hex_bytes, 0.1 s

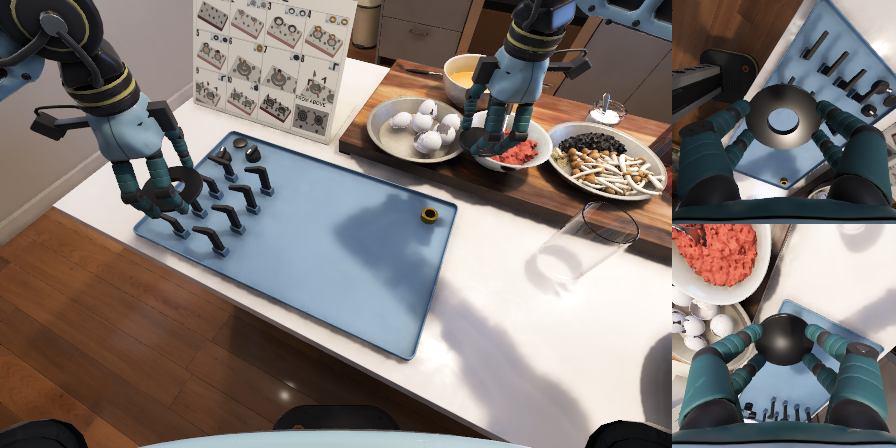R 240 326 402, 0 100 1, 2 1 -100, 42, tips 20 -28 130, 19 30 130, -19 30 130, -19 -29 130. L -232 326 295, 2 100 2, -18 -1 98, 67, tips 19 40 130, 19 -42 131, -19 -42 131, -19 40 131. Base. Head 0 55. Camera 524, 0 82 57, 100 0 0

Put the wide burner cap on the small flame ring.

800800800800800800C338008008008008008008008008008008008008008008008008008008988008008008008008008008008008008008007D86C879C800800
